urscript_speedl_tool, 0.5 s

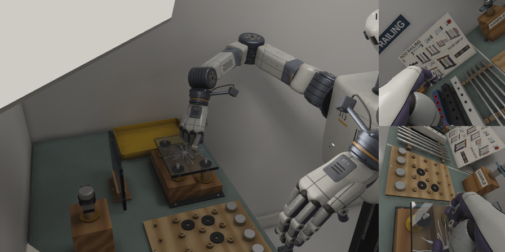R 31 660 997, 0 100 -1, -25 -1 -97, 31, tips 16 15 107, 16 78 107, 6 43 74, -10 40 66, -21 39 60. L 209 459 470, 0 100 0, 96 0 30, 96, tips 15 12 123, 21 -106 124, 4 -106 125, -13 -107 122, -28 -104 102. Base. Camera 1596, 0 50 87, 100 0 0

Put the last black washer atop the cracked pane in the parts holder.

speedl(in_tool([-0.090, -0.174, 0.011, 0.00, 0.00, 0.34]), a=5) # right
rq_move(174) # right
set_thumb([0.000, 0.000, 0.000]) # right
set_index([0.000, 0.000, 0.000]) # right
set_middle([0.000, 0.000, 0.000]) # right
set_ring([0.000, 0.000, 0.000]) # right
set_little([0.000, 0.000, 0.000]) # right
speedl(in_tool([0.000, 0.000, 0.000, 0.00, 0.00, 0.00]), a=5) # left
rq_move(0) # left
set_thumb([0.000, 0.000, 0.000]) # left
set_index([0.000, 0.000, 0.000]) # left
set_middle([0.000, 0.000, 0.000]) # left
set_ring([0.000, 0.000, 0.000]) # left
set_little([0.000, 0.000, 0.000]) # left
set_base([0.000, 0.000, 0.000])
